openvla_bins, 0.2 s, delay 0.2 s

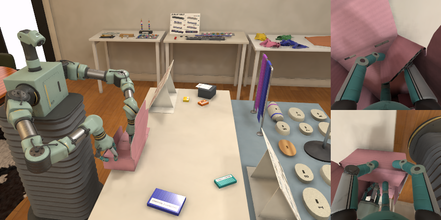R -277 242 1356, 23 76 60, -78 -23 58, 54, tips 0 -28 147, 24 12 146, -44 24 146. L -172 202 1552, 6 87 48, 100 -3 -6, 0, tips 0 4 146, 11 -4 146, -6 -5 146. Base. Camera 942, -2 -87 -48

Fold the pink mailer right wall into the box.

128 128 127 145 123 130 106 128 122 129 132 131 129 128 128 128 128 131 129 126 128 126 0 128 128 128 128 128 128 128 128 128 128 128 128
